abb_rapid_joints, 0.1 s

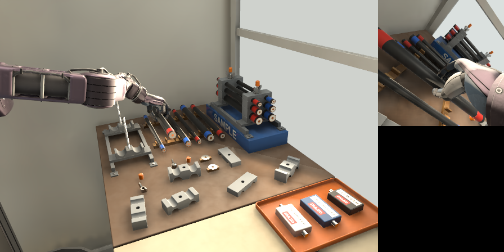R joints 74 6 -100 80 29 -72 90, 575 85 74, 14 -1 -99, 99 0 14, 22, tips 13 22 104, 20 56 106, 6 57 105, -8 35 48, -18 34 44. Torso joints 700. Base. Camera 365 -908 529, 28 85 -44, 94 -34 -7
MoveAbsJ [74.5,5.9,-99.6,79.8,29.4,-71.6,90.3], vmax, fine, tool0;
g_MoveTo 22.1;
Set_thumb [12.8,21.9,104.3];
Set_index [20.3,56.5,105.6];
Set_middle [5.8,56.7,105.4];
Set_ring [-7.9,34.6,48.1];
Set_little [-17.9,34.0,43.9];
Set_torso [700.2];
Set_base [0.0,0.0,0.0];

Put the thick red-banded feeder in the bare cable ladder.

MoveAbsJ [82.7,9.2,-100.6,92.0,39.1,-78.0,93.2], vmax, fine, tool0;
g_MoveTo 7.1;
Set_thumb [14.7,42.6,97.3];
Set_index [18.8,45.6,102.6];
Set_middle [5.1,46.8,101.5];
Set_ring [-8.4,35.2,47.4];
Set_little [-17.7,34.1,43.9];
Set_base [0.2,-0.1,0.0];
